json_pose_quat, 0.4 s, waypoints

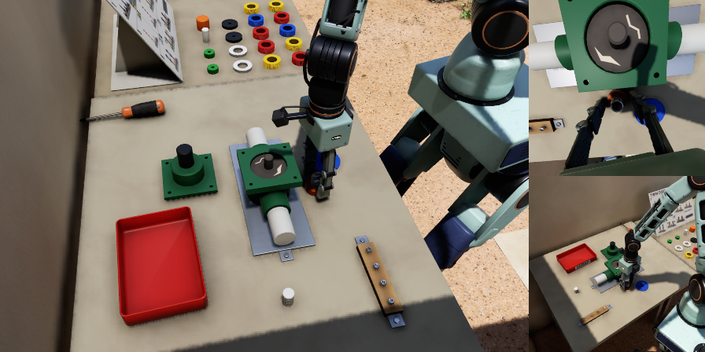R 376 -6 35, 0 0 -100, -5 -100 -1, 56. Base. Camera 726 516 717, -27 -62 -74, -92 40 1
{"arm": {"position": [0.376, -0.006, 0.035], "rotation": [0.003, -1.000, 0.023, -0.001], "gripper": 0.056}, "base": [0.000, 0.000, 0.000]}

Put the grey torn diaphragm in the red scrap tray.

{"arm": {"position": [0.378, -0.007, 0.076], "rotation": [0.001, -1.000, 0.023, -0.004]}}
